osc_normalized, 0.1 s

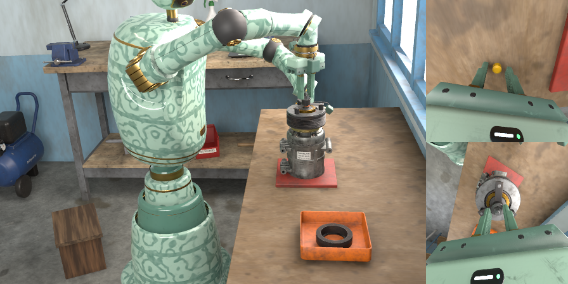R 521 -82 276, -1 -1 -100, 69 73 -2, 26. L 497 135 17, 0 0 -100, -31 -95 0, 38. Base. Camera 680 -1615 797, -27 88 -40, 96 26 -7

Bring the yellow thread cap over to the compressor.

[-0.001, -0.002, 0.001, 0.005, 0.003, 0.343, 0.53, 0.000, -0.002, -0.002, 0.000, 0.000, 0.000, 0.77, 0.000, 0.000, 0.000]
